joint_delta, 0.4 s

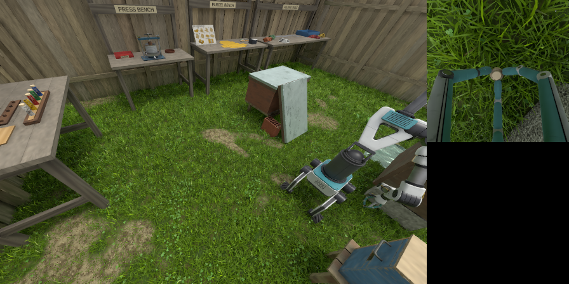R joints 0 23 -9 91 17 -56 12, 309 -375 71, 0 0 -100, 100 -3 0, 22, tips 0 -21 198, 14 9 198, -13 8 198. Torso joints 28. Base. Camera -1294 9 1446, 39 57 -72, 85 -53 5

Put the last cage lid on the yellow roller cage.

R444505515591486463521485t500506498i492495498m507496497 B500500500
